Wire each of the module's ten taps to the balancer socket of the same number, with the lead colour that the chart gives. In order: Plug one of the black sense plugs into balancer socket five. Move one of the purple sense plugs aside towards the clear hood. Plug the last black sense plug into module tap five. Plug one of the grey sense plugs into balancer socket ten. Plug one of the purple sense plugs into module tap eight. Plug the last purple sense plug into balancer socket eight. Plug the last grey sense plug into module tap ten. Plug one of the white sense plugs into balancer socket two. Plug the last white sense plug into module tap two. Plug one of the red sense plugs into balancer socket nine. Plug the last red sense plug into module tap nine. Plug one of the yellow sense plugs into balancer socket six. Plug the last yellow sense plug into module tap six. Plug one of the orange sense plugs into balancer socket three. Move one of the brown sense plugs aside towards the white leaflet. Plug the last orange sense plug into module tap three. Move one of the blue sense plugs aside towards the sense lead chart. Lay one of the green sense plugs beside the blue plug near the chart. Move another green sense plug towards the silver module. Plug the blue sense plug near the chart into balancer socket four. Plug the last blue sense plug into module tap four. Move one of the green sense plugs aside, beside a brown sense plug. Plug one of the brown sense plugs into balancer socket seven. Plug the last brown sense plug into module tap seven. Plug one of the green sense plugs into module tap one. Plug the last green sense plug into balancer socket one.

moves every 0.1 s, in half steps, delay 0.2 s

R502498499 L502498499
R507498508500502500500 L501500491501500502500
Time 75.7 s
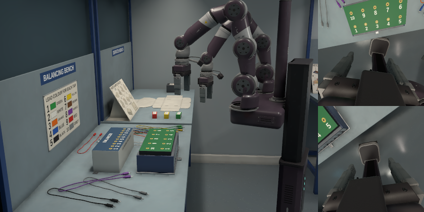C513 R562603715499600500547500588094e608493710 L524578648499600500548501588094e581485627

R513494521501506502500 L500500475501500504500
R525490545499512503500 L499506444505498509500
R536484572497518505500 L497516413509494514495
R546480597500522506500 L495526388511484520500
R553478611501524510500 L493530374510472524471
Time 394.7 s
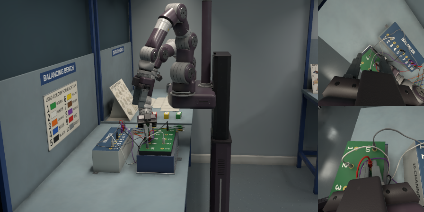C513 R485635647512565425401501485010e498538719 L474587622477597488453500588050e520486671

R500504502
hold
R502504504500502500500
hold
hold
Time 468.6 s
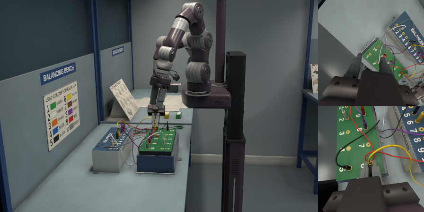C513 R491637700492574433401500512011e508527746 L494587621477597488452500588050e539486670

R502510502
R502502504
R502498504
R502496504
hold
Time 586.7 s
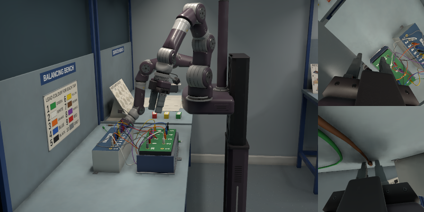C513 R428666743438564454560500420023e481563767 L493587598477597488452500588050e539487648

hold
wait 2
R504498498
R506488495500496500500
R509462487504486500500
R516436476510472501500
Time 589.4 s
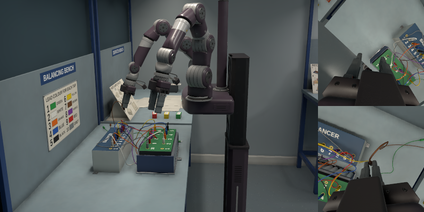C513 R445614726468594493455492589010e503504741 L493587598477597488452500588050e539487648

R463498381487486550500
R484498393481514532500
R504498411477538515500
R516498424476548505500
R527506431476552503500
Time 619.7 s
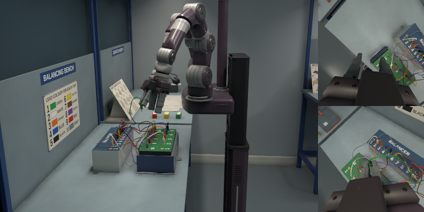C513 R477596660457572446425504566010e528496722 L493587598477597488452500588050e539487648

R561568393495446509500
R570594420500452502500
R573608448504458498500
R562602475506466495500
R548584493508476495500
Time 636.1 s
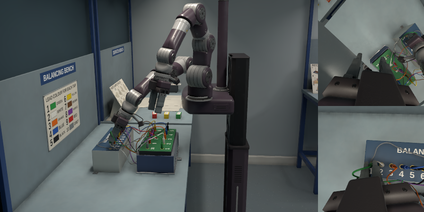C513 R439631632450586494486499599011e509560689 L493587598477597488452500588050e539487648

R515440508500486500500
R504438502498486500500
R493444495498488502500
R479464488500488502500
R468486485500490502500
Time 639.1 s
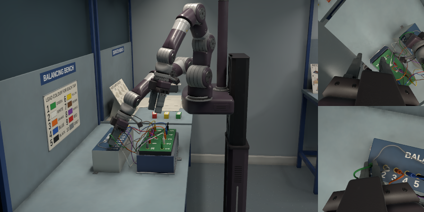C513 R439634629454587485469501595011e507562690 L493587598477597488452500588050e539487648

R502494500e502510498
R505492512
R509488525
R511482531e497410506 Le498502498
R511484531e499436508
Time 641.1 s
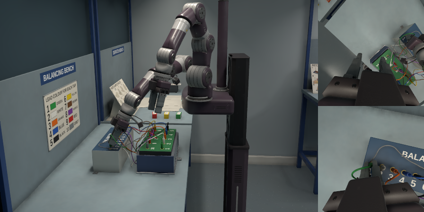C513 R439635632453587485469500595011e507557690 L493587598477597488452500588050e539487648

hold
hold
R504504504
R504510504
R504514504
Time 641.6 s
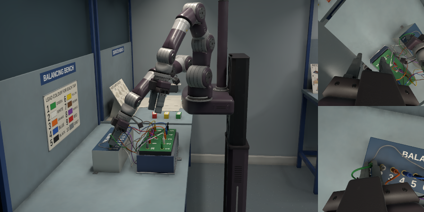C513 R439635632453587485469500595011e507557690 L493587598477597488452500588050e539487648

R504518504
R504520504
R504522504
R504522504
hold
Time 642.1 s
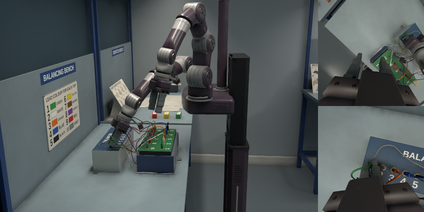C513 R439636632452586485469500595011e507559690 L493587598477597488452500588050e539487648

hold
R504510504
R504498504
R504488504
R504482504
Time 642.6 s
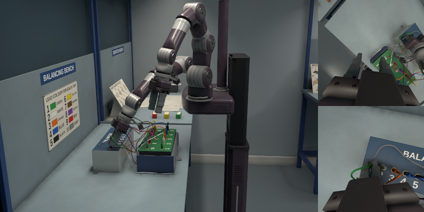C513 R439637632452587485469500595011e507559690 L493588598477597488452500588050e538487648

R504476504
R504476504
R502488504500498500500
R496498504500494500500
R494502499500492500500
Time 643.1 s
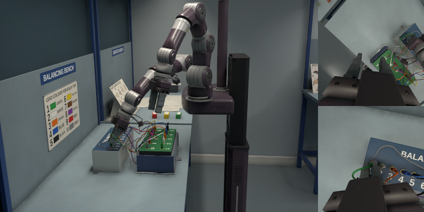C513 R440633632453587485469500595011e507555690 L493587598477597488452500588050e539487648

R495500490500490500500
R496500484500486500500
R496498480500484500500
R496498478498484500500
R498500478498484502500
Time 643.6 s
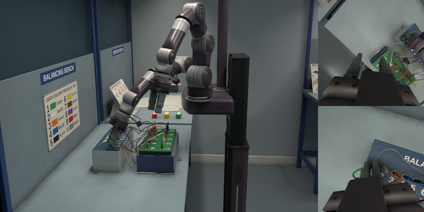C513 R438634630455587481460500592011e506558691 L493587598477597488452500588050e539487648

R500500480498488502500
R502498484498490500500
R503500492
R502496500
R506490515500506502500
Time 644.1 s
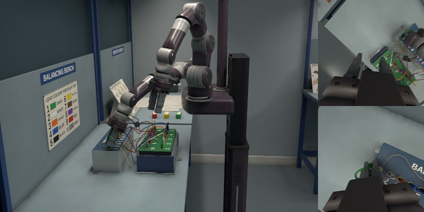C513 R438634624458587475450500587011e505568691 L493587598477597488452500588050e539487648

R510484533500512502500
R515482543500514500500
R515486545502514498500
R511490529
hold
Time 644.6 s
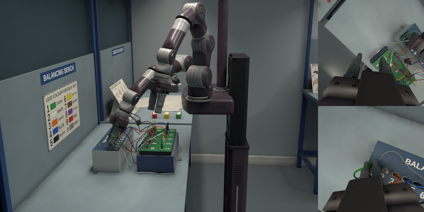C513 R439632630455587478457500590011e506555691 L493587598477597488452500588050e539487648

hold
hold
hold
hold
hold
R504502502
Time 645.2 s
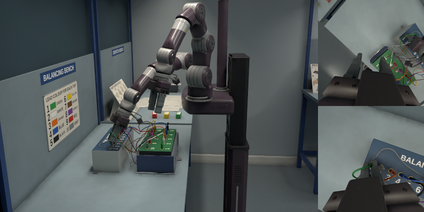C513 R440631632455587480459500591011e506551692 L493587598477597488452500588050e539487648

R506506501
R508506501498500500500
R508506501
R506506501
R502504502
R500502502
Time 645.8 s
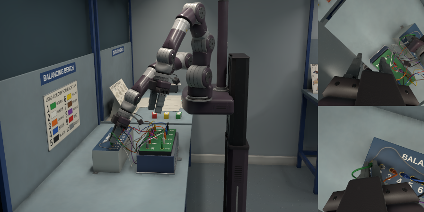C513 R441633632455587479459501591011e506551692 L493587598477597488452500588050e539487648

R502502502
R502502502
R502502502
hold
R502500504
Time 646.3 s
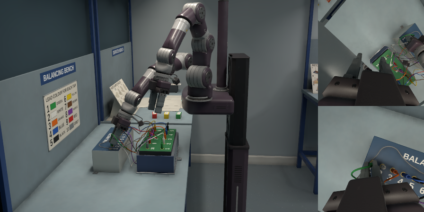C513 R441634632455587479459501591011e506553692 L493587598477597488452500588050e539487648

R502498502
hold
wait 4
R500498498
R495498492500496500500
R491498487500494502500
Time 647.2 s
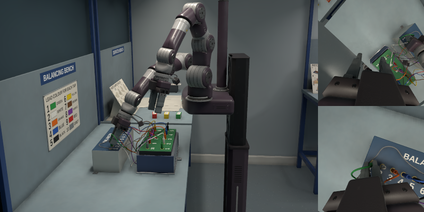C513 R441634632455587479459501591011e506553691 L493587598477597488452500588050e539487648

R488498483500492502500
R490498481498490500500
R492498481498490500500
R496498482498492500500
R500498484500494502500
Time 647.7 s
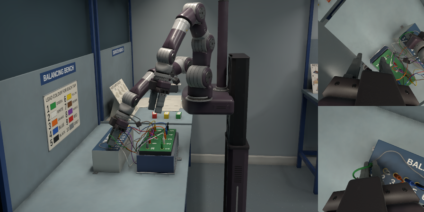C513 R438634628456587477454500589011e505560691 L493587598477597488452500588050e539487648

R503498490
R504496500
R506488515498506500500
R510482533500512500500
R513482543500514500500
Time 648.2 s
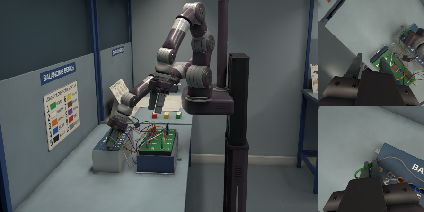C513 R438634624457587475450500587011e506567691 L493587598477597488452500588050e539487648

R514488541500512500500
R511492527500508498500
R505496513502504498500
hold
hold
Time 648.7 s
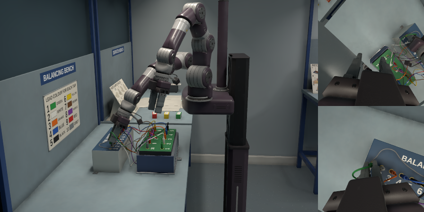C513 R440631632455587479459501591011e506551692 L493587598477597488452500588050e539487648

hold
R502504502
R504512502
R502512502
R500508500
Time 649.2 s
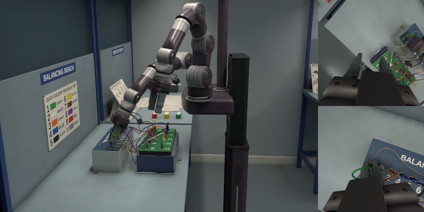C513 R440632632455587480459500591011e506551692 L493587598477597488452500588050e539487648

R500504500
R500506502
R500508502
R500508504
R502506502
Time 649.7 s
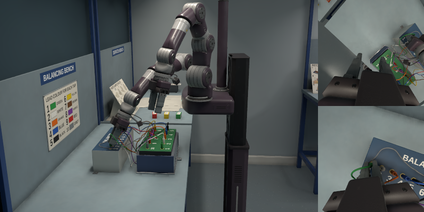C513 R439634632455587480459500591011e506554692 L493587598477597488452500588050e539487648

hold
R500504502
hold
hold
R502508504
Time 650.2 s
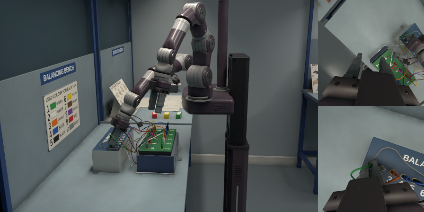C513 R439635632455587480459500591011e506555692 L493587598477597488452500588050e539487648

R502514504
R502520504
R502520504
R502522504
R502526504
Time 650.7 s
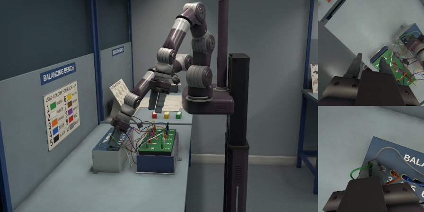C513 R439636632455587479459500591011e506556692 L493587598477597488452500588050e539487648

R502528504
R502530504
hold
hold
hold
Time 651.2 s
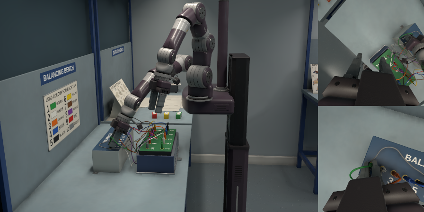C513 R439638632454586479460500591011e506558691 L493587598477597488452500588050e538487648

hold
R502510504
R502500502
R502494502
R502490502
hold
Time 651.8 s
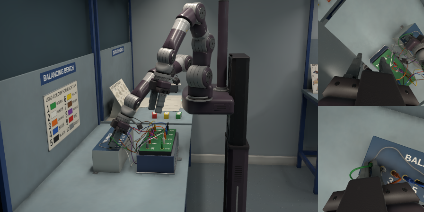C513 R439638632455587480459500591011e506557691 L493588598477597488452500588050e539487648

hold
hold
hold
R502496502
R502502502498500502510
R502504502498500502508
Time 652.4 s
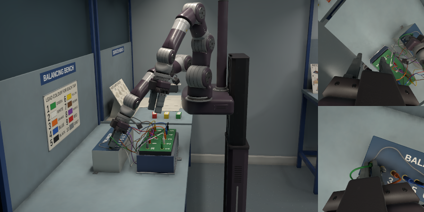C513 R439638632456587480459500591011e505557692 L492587598477597488452500588050e539487648

hold
hold
R504498504
R509486507
R515468510
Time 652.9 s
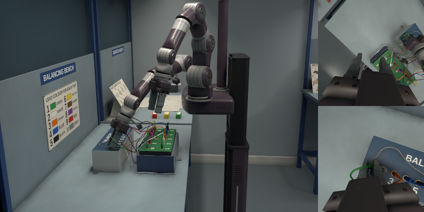C513 R439638632455587479459501591019e506558692 L493587598477597488452500588050e539487648

R526436513500498500500
R536404520502496500500
R537378524
R528368533502498498500
R509384565504502496500
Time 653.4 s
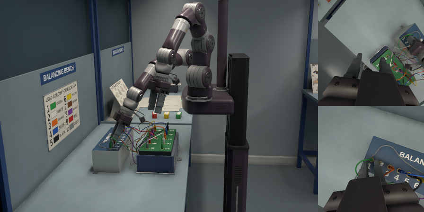C513 R444626634455587479458500591019e508542693 L492588598477597488452500588050e539487648

R495408601506506495500
R488436628508508495500
R485452640507510493500
R486462646507514493500
R490466646507514493500
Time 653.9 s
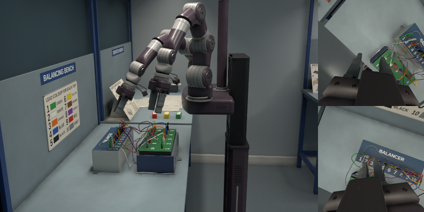C513 R445600653456588482460499592019e513515707 L493587598477597488452500588050e539487648

R494468648507514493500
R498468647505514493500
R504468648505516493500
R510468648505518491503
R518468647505518491500
